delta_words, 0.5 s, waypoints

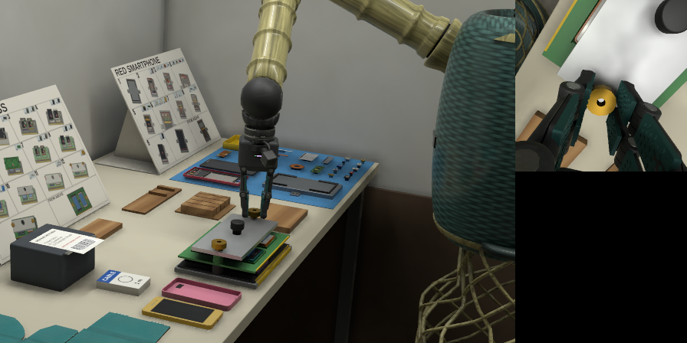R 34 605 1699, 0 100 -1, -100 0 -1, 25. Base. Camera 1494, 2 30 95, 100 -7 0

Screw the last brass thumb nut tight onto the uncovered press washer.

R right 1 down 1 ccw 35 open 11 B500500500
